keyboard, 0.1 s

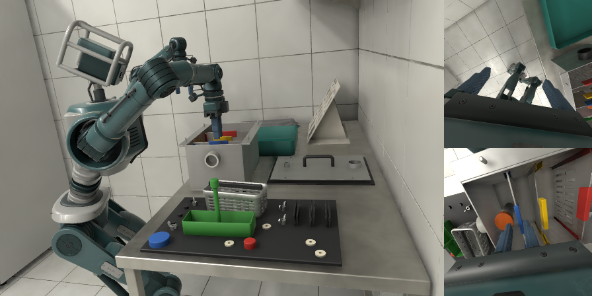R -43 278 1153, 0 100 0, 27 0 96, 24. L -192 162 1575, 0 100 0, 59 0 -81, 110. Base. Camera 464, -3 27 96, 99 10 0

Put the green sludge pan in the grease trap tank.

R> a1 r7 s23 e5 z16
